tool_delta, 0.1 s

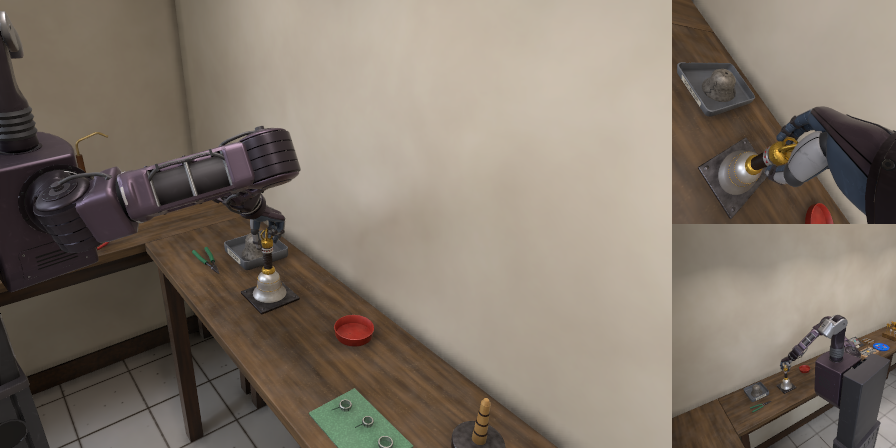R -160 608 1092, 0 100 -1, 58 1 82, 34, tips 13 16 104, 20 62 105, 5 62 105, -8 34 55, -18 33 50. Base. Camera 768, 1 46 89, 100 -1 0

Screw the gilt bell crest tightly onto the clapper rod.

R499501501500500449500t500500500i500500500m501500500r500500501l500500500 B500500500
